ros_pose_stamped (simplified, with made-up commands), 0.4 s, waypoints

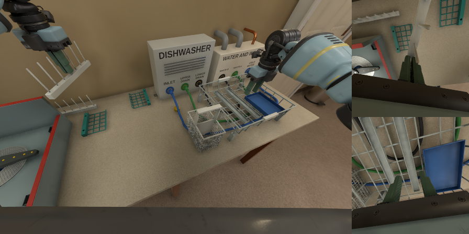R 660 -359 153, 1 0 -100, 38 -92 0, 40. L 603 394 291, 0 1 -100, -1 -100 -1, 3. Base. Camera 200 0 501, 65 0 -76, 0 -100 0
right_pose: {position: {x: 0.6600, y: -0.3585, z: 0.1535}, orientation: {x: -0.981, y: -0.196, z: -0.004, w: 0.001}}
right_gripper: {position: 0.0396}
left_pose: {position: {x: 0.6026, y: 0.3937, z: 0.2907}, orientation: {x: -1.000, y: 0.003, z: 0.000, w: 0.004}}
left_gripper: {position: 0.0030}
base: {forward: 0.0000, left: 0.0000, turn_left: 0.000}

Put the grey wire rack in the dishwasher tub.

right_pose: {position: {x: 0.6556, y: -0.3611, z: 0.0694}, orientation: {x: -0.981, y: -0.196, z: -0.009, w: 0.000}}
left_pose: {position: {x: 0.6025, y: 0.3934, z: 0.2906}, orientation: {x: -1.000, y: 0.003, z: 0.000, w: 0.004}}
left_gripper: {position: 0.0000}
base: {forward: 0.0000, left: 0.0001, turn_left: 0.000}
